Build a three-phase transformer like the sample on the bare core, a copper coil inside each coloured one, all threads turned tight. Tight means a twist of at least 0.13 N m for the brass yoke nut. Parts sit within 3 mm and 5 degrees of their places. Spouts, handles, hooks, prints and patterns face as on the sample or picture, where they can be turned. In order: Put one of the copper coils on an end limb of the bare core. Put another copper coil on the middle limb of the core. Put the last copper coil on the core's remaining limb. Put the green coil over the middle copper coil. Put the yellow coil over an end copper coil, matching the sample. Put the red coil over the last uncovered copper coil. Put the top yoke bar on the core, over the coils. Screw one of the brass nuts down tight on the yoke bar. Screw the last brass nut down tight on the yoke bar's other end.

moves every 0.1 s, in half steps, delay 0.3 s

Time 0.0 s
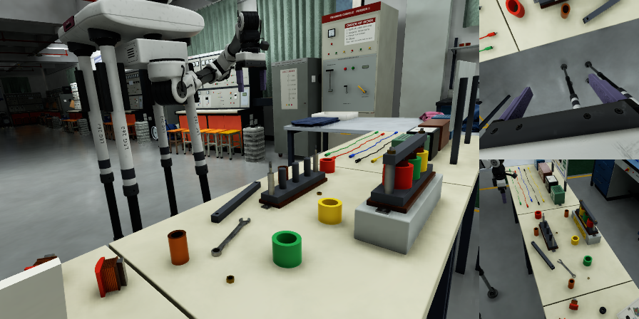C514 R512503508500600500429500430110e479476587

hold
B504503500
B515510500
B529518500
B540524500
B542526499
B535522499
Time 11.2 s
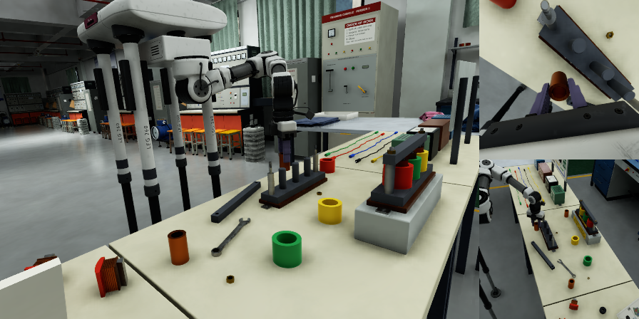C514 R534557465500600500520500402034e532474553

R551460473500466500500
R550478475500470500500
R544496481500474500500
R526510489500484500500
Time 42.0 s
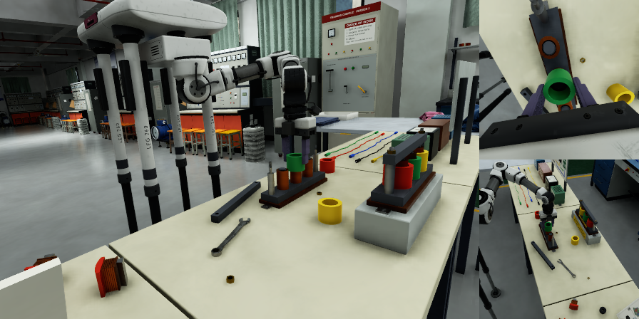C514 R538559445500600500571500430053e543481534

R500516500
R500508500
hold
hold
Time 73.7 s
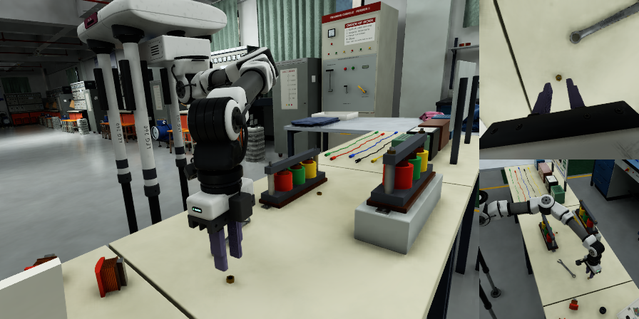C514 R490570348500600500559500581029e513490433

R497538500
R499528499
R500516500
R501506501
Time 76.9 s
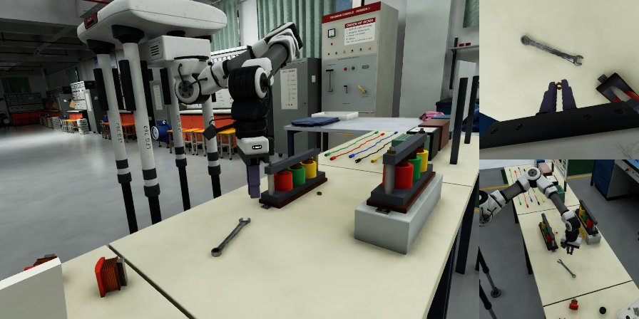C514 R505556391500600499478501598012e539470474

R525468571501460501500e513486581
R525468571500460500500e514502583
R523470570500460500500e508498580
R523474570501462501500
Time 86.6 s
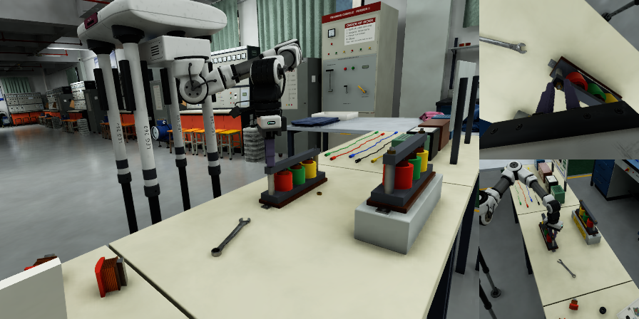C514 R517551424500600500479500598020e546473508

R500500500500500500481
hold
hold
hold
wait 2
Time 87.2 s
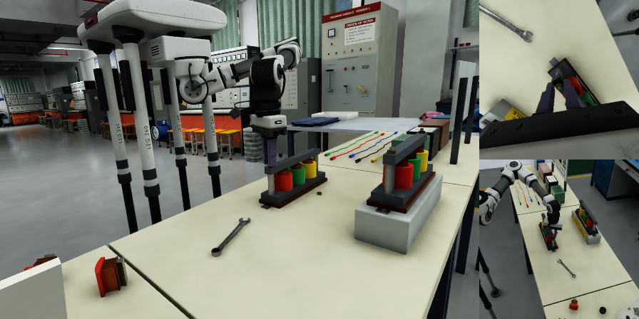C514 R517551424500600500467500594020e546473508

R500500500500508500500
R500500500500546500500
R500500500500586500500
R500500500500608500500
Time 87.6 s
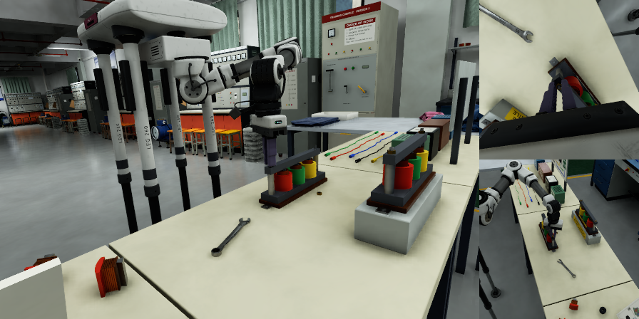C514 R517551424500600500467500594012e546473508

R500500500500614500500
R500500500500614500500
R500500500500614500500
R500500500500614500500
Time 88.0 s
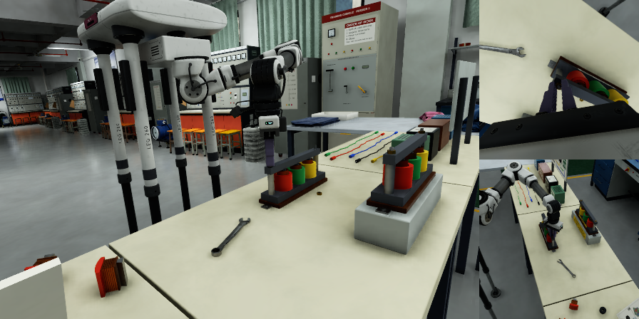C514 R517551424500600500527500596012e547476508

R500500500500614500500e506526503
R500500500500614500500
R500500500500614500500
R500500500500614500500
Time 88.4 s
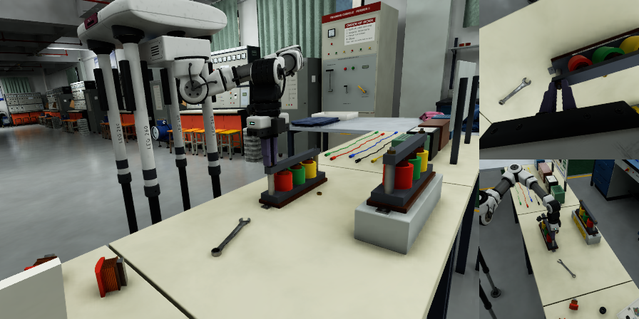C514 R517551424500600500588500547012e548481509

R500500500500614500500
R500500500500614500500
R500500500500614500500
R500500500500614500500
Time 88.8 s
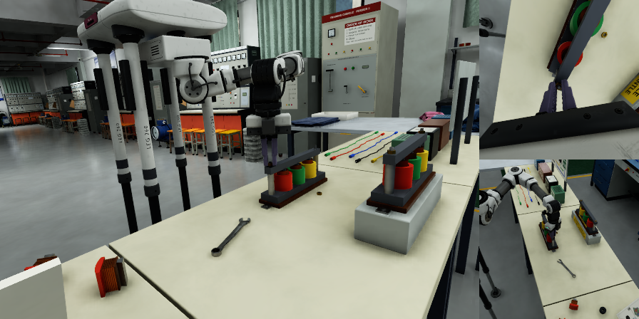C514 R517551424500600500595500468012e548484509

R500500500500614500500
R499500499500614500500e503520500
R499500499500614500500
R499500499500614500500
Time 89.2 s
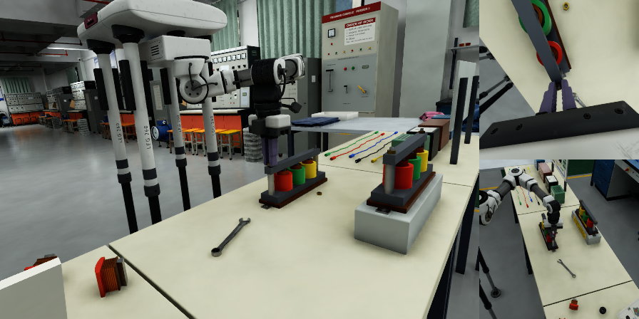C514 R517551424500600500542500409012e549486509

R500500500500614500500
R500500500500614500500
R499500499500614500500
R499500499500614500500
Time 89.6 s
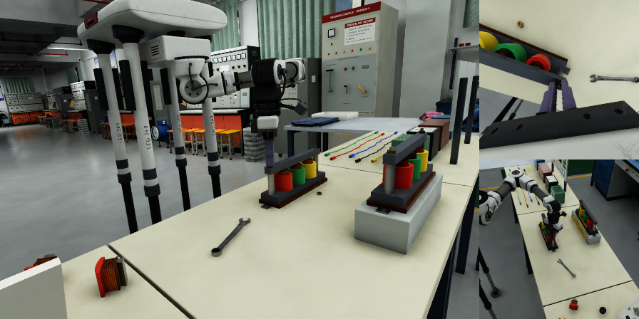C514 R517551424500600500464500407012e549490509

R499500499500616500500
R499500501500616500500
R499500501500606500500e502514504
R500500500500568500500
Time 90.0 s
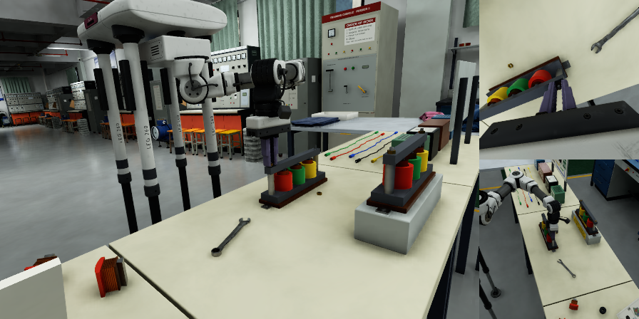C514 R517551424500600500407500462012e549491509

R500500500500528500500
hold
hold
R500500500500500500510
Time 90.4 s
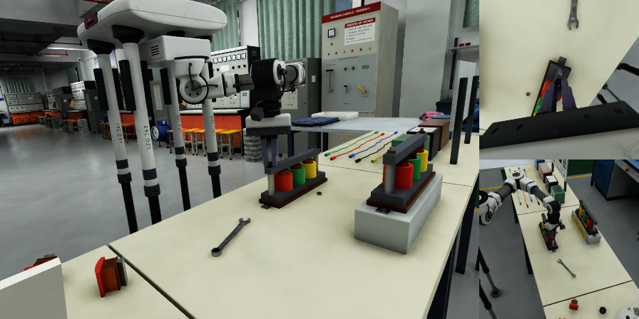C514 R517551424500600500403500522012e549493509

R500500500500500500508
hold
hold
R500500500500492500500
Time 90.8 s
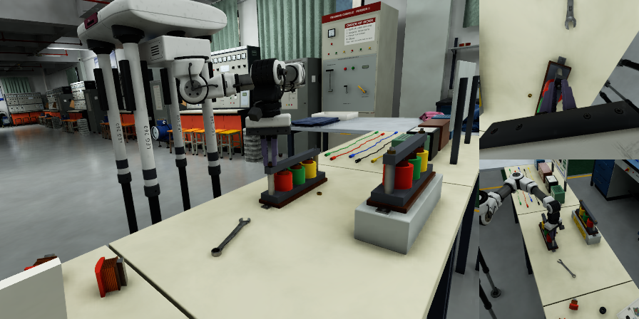C514 R517551424500600500403500523020e549493509

R500500500500454500500
R500500500500414500500
R500500500500392500500
R500500500500388500500
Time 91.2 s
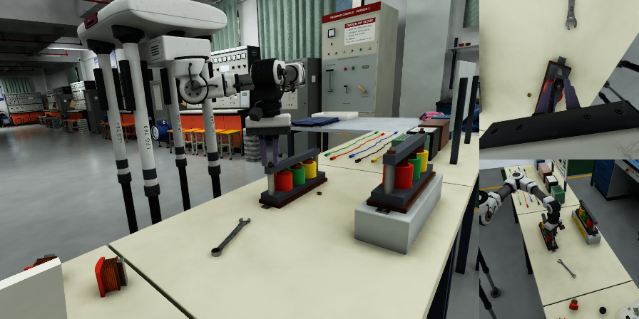C514 R517551424500600500401500511020e549493509

R500500500500386500500
R500500500500386500500
R500500500500388500500
R500500500500388500500e500494503
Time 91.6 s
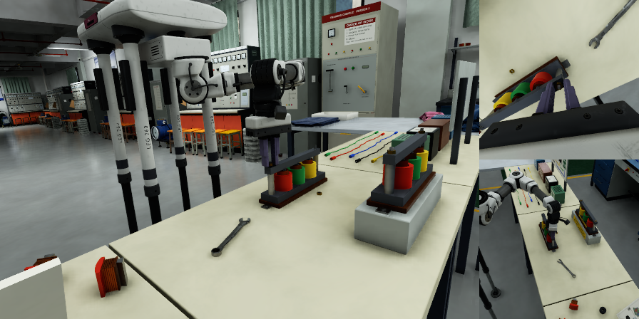C514 R517551424500600500422500438020e549490509

R500500500499386501500
R500500500499386501500
R499500501500388500500
R499500501501388499500
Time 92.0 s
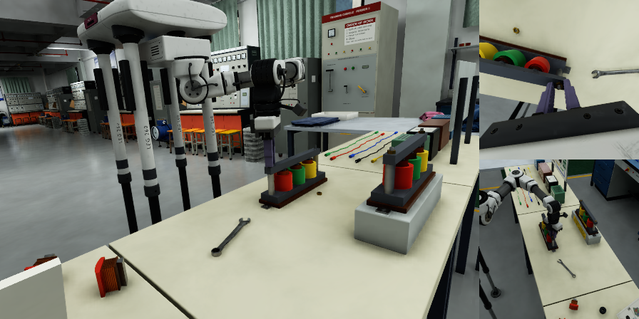C514 R517551424500600500491500400020e549489509

R500500500500386500500
R500500500500386500500e500492503
R500500500500386500500
R500500500500388500500
